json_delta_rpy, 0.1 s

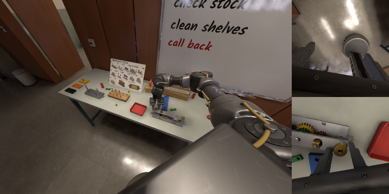R 528 -350 80, 0 0 -100, 42 91 0, 37. L 467 429 474, 0 0 -100, 0 -100 0, 110. Base. Head -28 46. Camera 121 -38 747, 61 -33 -72, -47 -88 0

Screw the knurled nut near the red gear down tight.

{"right": {"position": {"x": -0.6, "y": 0.2, "z": -0.3}, "rotation": {"roll": 0.0, "pitch": 0.0, "yaw": 2.0}, "grip": 0.39}}
